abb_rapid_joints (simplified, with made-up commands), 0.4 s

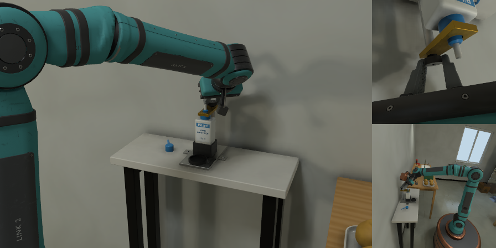R joints 32 -1 107 53 57 -84, 705 -223 155, 67 37 -64, -48 88 0, 27. Camera -397 -452 506, 90 25 -35, 27 -96 -1
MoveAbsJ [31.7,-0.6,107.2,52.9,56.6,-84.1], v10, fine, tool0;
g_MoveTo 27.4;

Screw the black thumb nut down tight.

MoveAbsJ [26.9,-5.0,111.8,44.0,37.4,-60.9], v100, fine, tool0;
g_MoveTo 18.6;
